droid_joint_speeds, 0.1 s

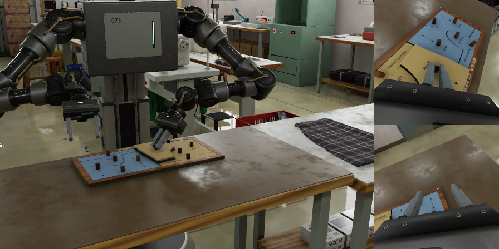R joints 29 49 -62 144 6 -95 -111, 456 -247 142, 76 -6 -65, -8 -100 0, 70. L joints 46 35 -91 129 -20 -49 -114, 364 10 42, 34 -66 -67, -89 -46 0, 12. Torso joints 755. Camera 1723 -382 563, -89 33 -30, 35 94 -1

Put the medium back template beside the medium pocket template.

[0.01, -0.01, 0.00, 0.00, -0.02, -0.02, 0.01, 0.37, -0.01, 0.02, 0.02, 0.01, 0.00, 0.01, -0.01, 1.00, 0.000]
